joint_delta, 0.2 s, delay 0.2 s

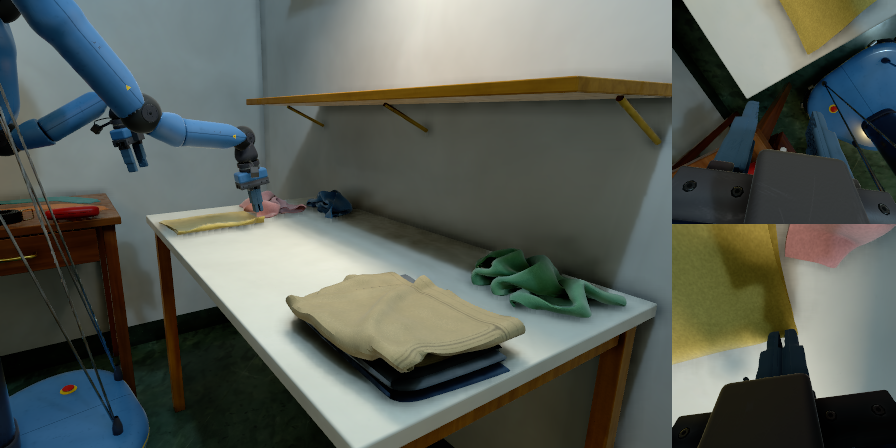R joints -10 31 52 -3 -74 -71, 640 -131 55, 17 -3 -99, 97 -15 17, 4. L joints -19 -12 132 -4 -109 -32, 365 131 187, 21 0 -98, -75 -64 -16, 49. Torso joints 756. Base. Camera -58 -1331 350, 63 74 -25, 76 -65 0

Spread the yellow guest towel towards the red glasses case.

R512518433504551483503 B500500500
